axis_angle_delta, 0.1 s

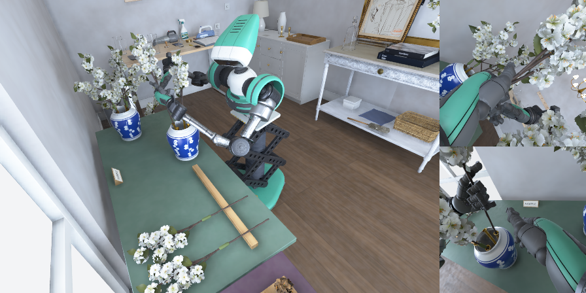R 410 -201 1075, -18 78 -60, 98 11 -16, 0, tips 64 96 79, 23 64 95, 5 66 100, -12 62 95, -30 56 82. L 471 -121 1163, -56 -79 25, -82 57 -4, 0, tips 55 -99 78, 23 -51 64, 5 -44 53, -13 -42 51, -29 -47 64. Base. Camera 786 1019 1591, -37 -71 -60, -85 52 -9

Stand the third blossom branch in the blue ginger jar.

right position: 0.0 0.0 0.0; thumb: 0.0 0.0 0.0; index: 0.0 0.0 0.0; middle: 0.0 0.0 0.0; ring: 0.0 0.0 0.0; little: 0.0 0.0 0.0
left position: -0.4 0.5 -3.3; thumb: 0.0 -0.1 0.0; index: 0.0 0.0 -0.1; middle: 0.0 0.0 -0.1; ring: 0.0 0.0 0.0; little: 0.0 0.0 0.1
base: 0.0 0.0 0.0
